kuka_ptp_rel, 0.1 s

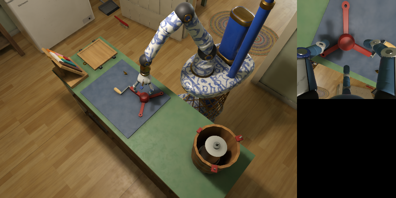R joints 30 24 14 122 2 27 55, 463 -94 140, 16 8 -98, 28 -96 -3, 90, tips 0 -53 146, 45 26 146, -46 27 146. Torso joints 577. Base. Camera 794 578 1333, -23 -43 -87, -84 54 -4

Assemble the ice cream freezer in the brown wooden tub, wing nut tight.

PTP_REL {A1 0.06, A2 0.15, A3 -0.01, A4 -0.02, A5 -0.01, A6 -0.11, A7 -0.09}
GRIP(89.8)
